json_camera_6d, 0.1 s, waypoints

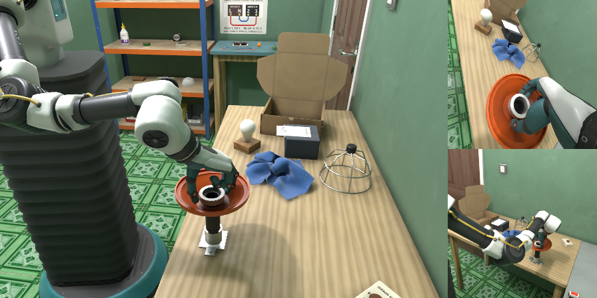R -29 94 703, 1 88 48, 84 -26 47, 58, tips 15 10 124, 24 84 125, 6 83 125, -10 40 66, -22 39 60. Base. Camera 574, -1 -87 -49
{"arm": {"position": [-0.029, 0.094, 0.703], "rotation": [-0.535, -0.404, 0.742, 0.845, -0.264, 0.466], "gripper": 0.058, "thumb": [0.015, 0.010, 0.124], "index": [0.024, 0.084, 0.125], "middle": [0.006, 0.083, 0.125], "ring": [-0.010, 0.040, 0.066], "little": [-0.022, 0.039, 0.060]}, "base": [0.000, 0.000, 0.000]}

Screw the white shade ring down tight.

{"arm": {"position": [-0.028, 0.093, 0.704], "rotation": [-0.781, -0.299, 0.548, 0.624, -0.389, 0.678], "gripper": 0.058, "thumb": [0.015, 0.010, 0.124], "index": [0.024, 0.084, 0.125], "middle": [0.006, 0.083, 0.125], "ring": [-0.010, 0.040, 0.066], "little": [-0.021, 0.039, 0.060]}, "base": [0.000, 0.000, 0.000]}
